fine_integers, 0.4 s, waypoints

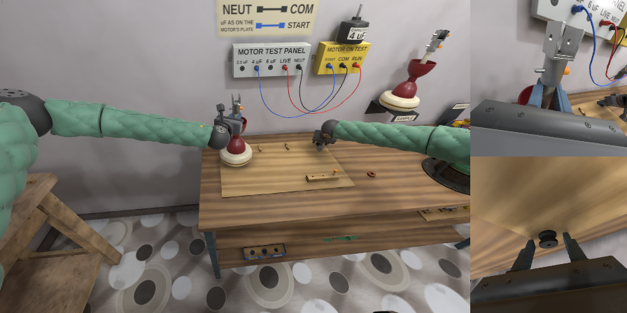R 920 -584 30, 53 -25 -81, 43 90 0, 56. L 861 -89 266, 90 -42 -9, -42 -91 0, 21. Base. Head -6 41. Camera 148 -13 665, 74 -7 -67, -10 -99 0
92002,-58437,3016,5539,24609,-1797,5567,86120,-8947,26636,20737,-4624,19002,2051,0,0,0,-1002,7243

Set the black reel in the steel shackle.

92252,-58582,2566,5537,24603,-1798,5567,86136,-8947,26555,20745,-4631,18987,1075,2,3,1,-1013,7243
